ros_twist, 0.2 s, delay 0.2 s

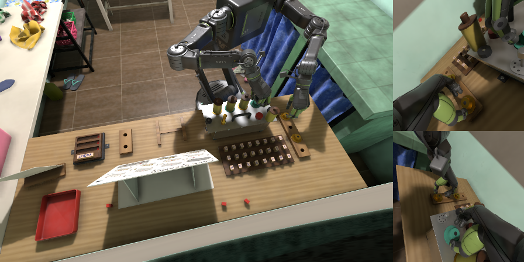R 460 -285 938, 0 -1 -100, 97 25 0, 35, tips 15 22 124, 24 72 125, 6 72 125, -10 40 66, -21 39 60. L 578 -146 866, 0 0 -100, -79 62 0, 35, tips 15 -22 124, 24 -72 126, 7 -72 125, -10 -40 66, -21 -39 59. Base. Camera 724 -847 1645, -38 28 -88, 59 81 1

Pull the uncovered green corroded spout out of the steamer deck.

right_twist: {linear: {x: -0.001, y: 0.000, z: -0.005}, angular: {x: 0.00, y: 0.00, z: 0.00}}
right_gripper: {position: 0.035}
right_thumb: {thumb_x: 0.000, thumb_y: 0.000, thumb_z: 0.000}
right_index: {index_x: 0.000, index_y: 0.000, index_z: 0.000}
right_middle: {middle_x: 0.000, middle_y: 0.000, middle_z: 0.000}
right_ring: {ring_x: 0.000, ring_y: 0.000, ring_z: 0.000}
right_little: {little_x: 0.000, little_y: 0.000, little_z: 0.000}
left_twist: {linear: {x: 0.001, y: 0.000, z: -0.055}, angular: {x: 0.00, y: 0.00, z: 0.00}}
left_gripper: {position: 0.035}
left_thumb: {thumb_x: 0.000, thumb_y: 0.000, thumb_z: 0.000}
left_index: {index_x: 0.000, index_y: 0.000, index_z: 0.000}
left_middle: {middle_x: 0.000, middle_y: 0.000, middle_z: 0.000}
left_ring: {ring_x: 0.000, ring_y: 0.000, ring_z: 0.000}
left_little: {little_x: 0.000, little_y: 0.000, little_z: 0.000}
cmd_vel: {linear: {x: 0.000, y: 0.000}, angular: {z: 0.00}}
